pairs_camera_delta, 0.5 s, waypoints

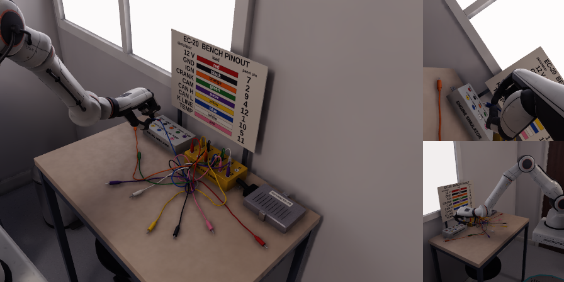R -210 -74 1256, 48 52 70, 36 -85 39, 0, tips 23 54 155, 27 80 158, 9 64 89, -14 61 79, -31 59 73. Base. Camera 778, 6 -82 -57

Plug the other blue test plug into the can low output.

position x=-3 y=-15 z=+15 rotation rx=-12.9 ry=-5.9 rz=-29.2 grip=+1 thumb thumb_x=+5 thumb_y=+24 thumb_z=-15 index index_x=+4 index_y=-25 index_z=-17 middle middle_x=+0 middle_y=+0 middle_z=+0 ring ring_x=+0 ring_y=+0 ring_z=-1 little little_x=+1 little_y=+0 little_z=+0 | base forward=+0 left=+0 turn_left=+0.0
